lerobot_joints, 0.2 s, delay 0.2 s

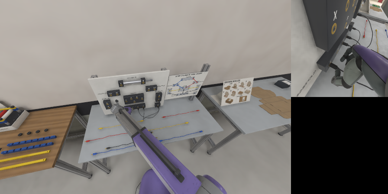R joints -51 78 224 -38 -73 133, 608 513 99, 32 32 -89, 47 -87 -15, 12, tips 17 26 104, 17 70 105, 6 35 83, -8 31 76, -18 32 66. Torso joints 696. Base. Camera 36 191 920, 70 15 -70, 21 -98 0
{"j1.pos": -51.4, "j2.pos": 78.0, "j3.pos": 224.0, "j4.pos": -37.6, "j5.pos": -73.3, "j6.pos": 133.1, "grip.pos": 13, "thumb_x.pos": 17.4, "thumb_y.pos": 25.8, "thumb_z.pos": 104.2, "index_x.pos": 17.3, "index_y.pos": 70.0, "index_z.pos": 105.3, "middle_x.pos": 6.2, "middle_y.pos": 35.2, "middle_z.pos": 83.5, "ring_x.pos": -8.2, "ring_y.pos": 30.8, "ring_z.pos": 75.5, "little_x.pos": -18.0, "little_y.pos": 31.5, "little_z.pos": 66.4, "t1.pos": 696.5, "forward.pos": 0.0, "left.pos": 0.0, "turn_left.pos": 0.0}

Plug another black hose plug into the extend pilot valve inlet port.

{"j1.pos": -53.5, "j2.pos": 79.2, "j3.pos": 167.1, "j4.pos": -37.5, "j5.pos": -75.6, "j6.pos": 134.0, "grip.pos": 12, "thumb_x.pos": 17.3, "thumb_y.pos": 25.8, "thumb_z.pos": 104.2, "index_x.pos": 17.0, "index_y.pos": 69.7, "index_z.pos": 104.8, "middle_x.pos": 6.1, "middle_y.pos": 36.2, "middle_z.pos": 86.5, "ring_x.pos": -9.2, "ring_y.pos": 30.8, "ring_z.pos": 77.5, "little_x.pos": -18.0, "little_y.pos": 32.5, "little_z.pos": 70.4, "t1.pos": 696.5, "forward.pos": -0.1, "left.pos": 0.0, "turn_left.pos": 0.0}
